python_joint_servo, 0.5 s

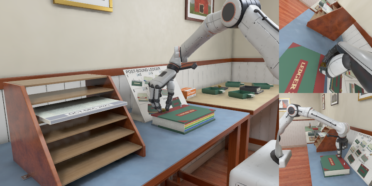R joints 22 42 73 11 91 -141, 674 -106 81, 1 0 -100, 18 98 0, 18, tips 28 45 177, 28 88 179, 5 80 178, -14 59 88, -31 58 80. Torso joints 473. Base. Camera -50 674 351, 74 -65 -18, -66 -75 -2
arm.servo_j([0.376, 0.726, 1.282, 0.184, 1.583, -2.463])
arm.gripper.move(0.018)
arm.move_thumb(0.028, 0.045, 0.177)
arm.move_index(0.028, 0.088, 0.179)
arm.move_middle(0.005, 0.080, 0.178)
arm.move_ring(-0.014, 0.059, 0.088)
arm.move_little(-0.031, 0.058, 0.080)
torso.move(0.473)
base.move(0.000, 0.000, 0.000)

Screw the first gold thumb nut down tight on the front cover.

arm.servo_j([0.376, 0.727, 1.282, 0.185, 1.582, -2.461])
arm.gripper.move(0.027)
arm.move_thumb(0.017, 0.039, 0.177)
arm.move_index(0.039, 0.086, 0.179)
arm.move_middle(0.009, 0.091, 0.178)
